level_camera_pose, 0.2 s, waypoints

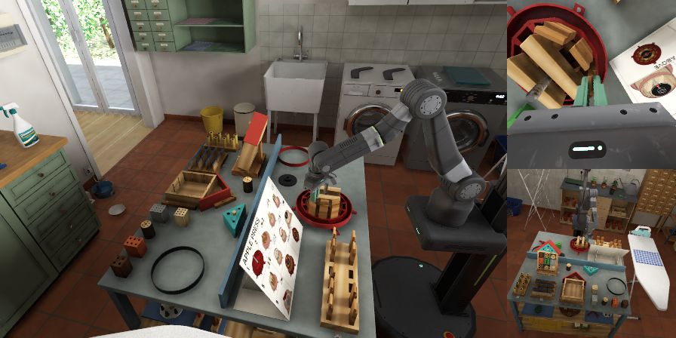R 221 830 914, 0 100 0, -70 0 -71, 7. Base. Camera 979, -2 59 81, 100 4 0
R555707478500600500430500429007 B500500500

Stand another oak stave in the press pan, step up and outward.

R555708478500600500430500429018
